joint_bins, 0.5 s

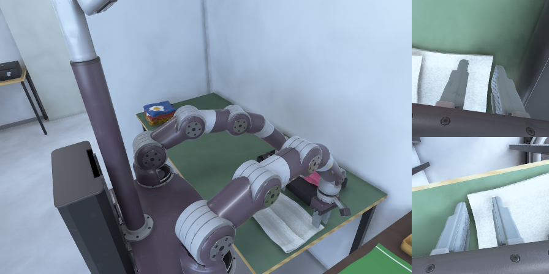R joints -7 74 2 61 0 46 -82, 568 -123 811, -7 -1 -100, -100 1 7, 33. L joints -11 64 24 47 -1 48 -79, 561 94 815, -5 2 -100, 100 0 -5, 33. Torso joints 742. Base. Camera -87 -533 1629, 38 77 -52, 87 -48 -7

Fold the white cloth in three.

128 134 128 122 128 128 128 89 128 135 126 123 128 127 128 89 128 128 128 128
